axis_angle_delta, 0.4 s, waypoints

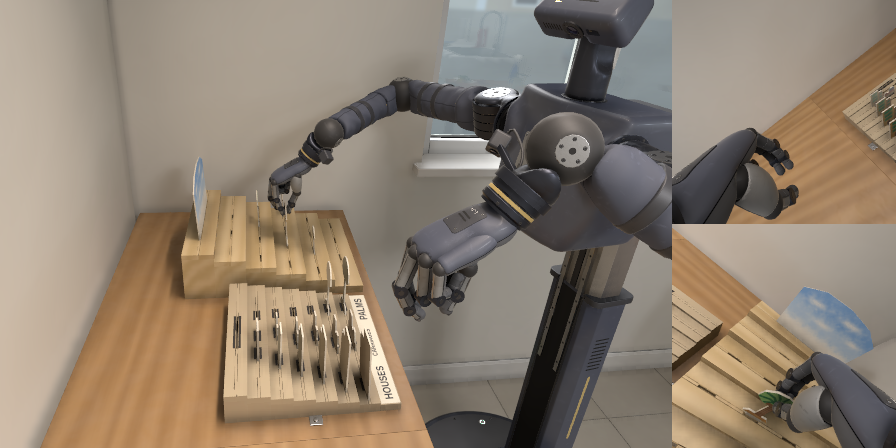R 533 -386 988, 0 0 -100, 99 -16 0, 0, tips 15 40 124, 23 53 125, 6 54 125, -10 40 61, -21 40 55. L 529 350 1203, 0 0 -100, -99 17 0, 19, tips 15 -30 124, 24 -64 125, 7 -64 125, -10 -40 66, -21 -39 60. Base. Camera 807 781 1549, -30 -84 -45, -95 31 6

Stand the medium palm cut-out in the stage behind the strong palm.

right position: 0.0 5.6 2.9; rotation: -0.24 0.68 -0.69 0.1; thumb: 0.2 1.6 -0.6; index: -0.2 -0.9 -0.4; middle: 0.0 -0.7 -0.4; ring: 0.0 0.1 -0.5; little: 0.0 0.1 -0.3
left position: 0.0 0.0 0.0; thumb: 0.0 0.0 0.0; index: 0.0 0.1 0.0; middle: 0.0 0.0 0.0; little: -0.1 0.0 0.0
base: 0.0 0.0 0.0
